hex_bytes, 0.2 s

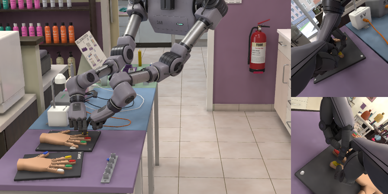R -285 714 1759, 2 100 -5, 13 -5 -99, 2, tips 15 33 109, 22 55 110, 5 45 63, -12 43 56, -28 40 50. L -213 700 1748, -8 99 14, 100 8 -5, 0, tips 27 -83 88, 26 -110 121, 5 -41 64, -11 -37 59, -27 -37 55. Base. Camera 739, -1 30 95, 100 2 0

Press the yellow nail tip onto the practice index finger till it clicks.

800800800800800800FED80080C7F9800800800800800800800800800800800800800800800800800800FFF800800800800800800800800800800800800800800800800800800
